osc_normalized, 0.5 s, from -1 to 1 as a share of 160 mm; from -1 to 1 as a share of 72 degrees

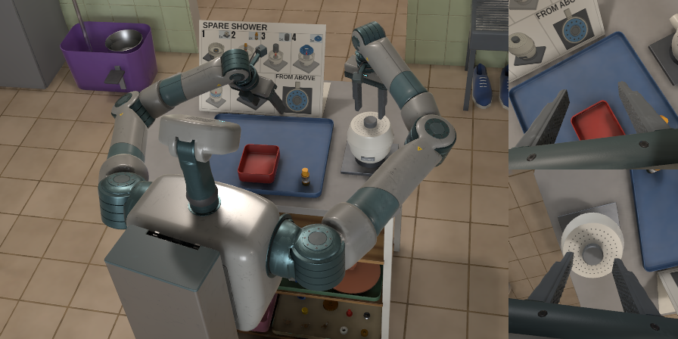R 743 -127 202, 8 1 -100, 17 99 2, 62. L 674 160 202, 47 -6 -88, -13 -99 0, 78. Base. Camera -765 -624 1537, 62 37 -70, 42 -90 -11

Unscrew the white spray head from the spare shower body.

[0.014, 0.005, -0.192, -0.007, 0.038, -0.022, 0.03, 0.001, 0.002, -0.001, 0.000, 0.000, 0.000, -0.22, 0.000, 0.000, 0.000]
